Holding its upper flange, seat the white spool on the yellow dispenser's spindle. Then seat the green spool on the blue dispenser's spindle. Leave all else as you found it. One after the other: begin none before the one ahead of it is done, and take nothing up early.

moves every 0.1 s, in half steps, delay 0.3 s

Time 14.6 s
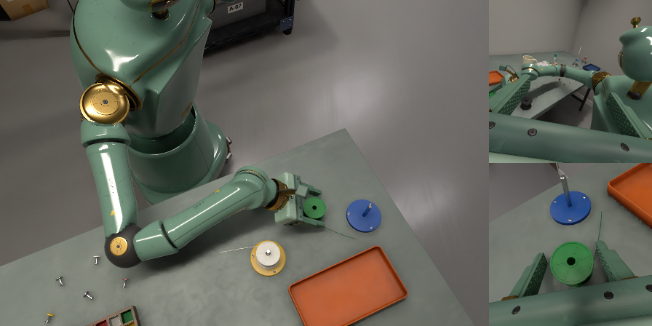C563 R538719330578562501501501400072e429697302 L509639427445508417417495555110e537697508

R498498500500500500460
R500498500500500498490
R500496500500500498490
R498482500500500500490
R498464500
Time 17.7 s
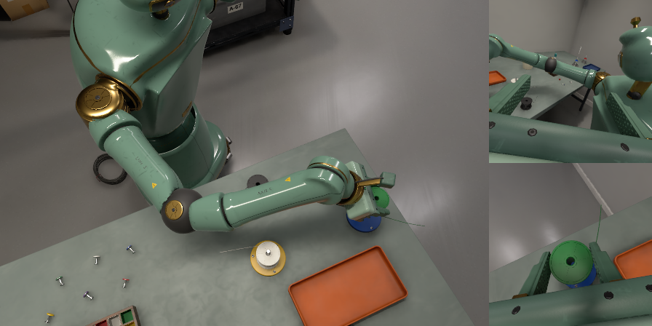C563 R568698328569572512516502401054e461681315 L509639427445508417417495555110e537697508

R500516502
R498520502
R498532502
R500542502
R500548502
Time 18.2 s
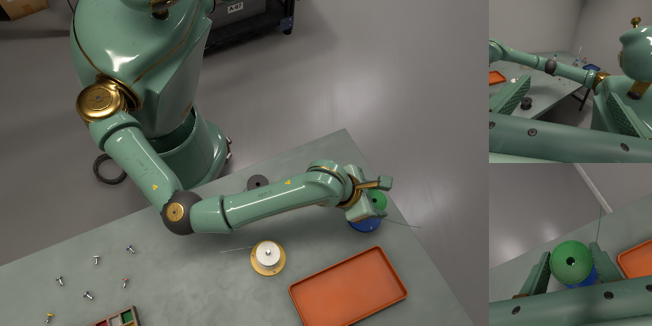C563 R568703329569572512515502401054e461684315 L509639427445508417417495555110e537697508

R500542502
R498532502
R498520502
R500510502
hold
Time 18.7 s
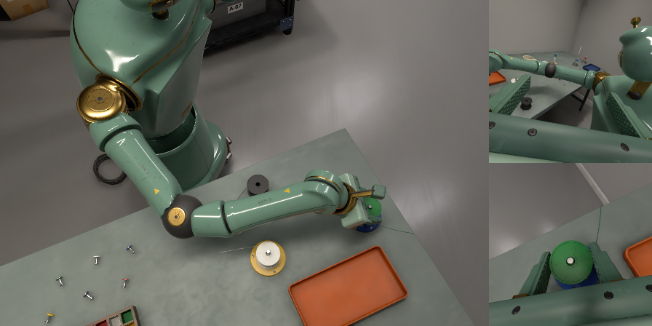C563 R569715329569572512515502401054e460690315 L509639427445508417417495555110e537697508

hold
hold
R500502502500500502532
hold
hold
hold
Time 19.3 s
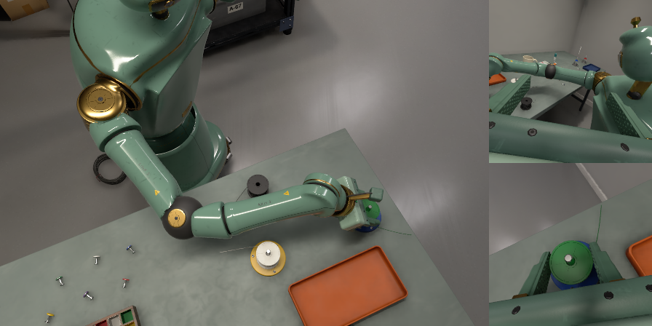C563 R568717329569571512515502401054e459691315 L509639427445508417417495555110e537697508

R494490501
R488478500
R482460498
R475442495
R466432495
